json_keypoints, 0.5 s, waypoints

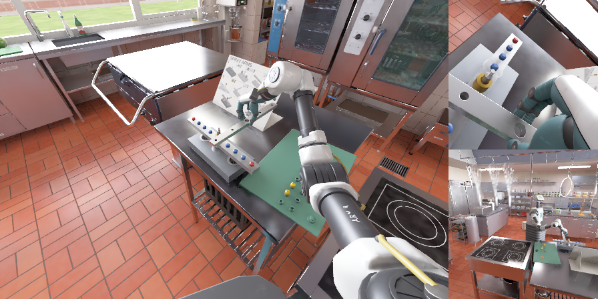R 611 -286 212, 0 0 -100, 90 44 0, 22, tips 15 28 124, 24 65 126, 7 66 125, -10 43 56, -22 41 51. Base. Head -17 44. Camera 73 -29 622, 69 -21 -69, -29 -96 0
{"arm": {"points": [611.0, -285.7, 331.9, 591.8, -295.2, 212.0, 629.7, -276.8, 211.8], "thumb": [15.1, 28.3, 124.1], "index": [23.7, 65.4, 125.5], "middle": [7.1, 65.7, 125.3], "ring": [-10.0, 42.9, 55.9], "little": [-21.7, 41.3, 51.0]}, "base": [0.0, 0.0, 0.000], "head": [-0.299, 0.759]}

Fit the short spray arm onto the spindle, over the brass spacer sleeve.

{"arm": {"points": [660.2, -190.2, 313.6, 648.3, -196.4, 193.5, 673.6, -185.4, 193.7], "thumb": [19.1, 56.4, 114.1], "index": [21.7, 51.2, 121.2], "middle": [5.1, 51.7, 119.3], "ring": [-10.1, 43.2, 55.7], "little": [-21.7, 42.3, 51.0]}, "base": [0.0, 0.1, 0.000], "head": [-0.298, 0.758]}
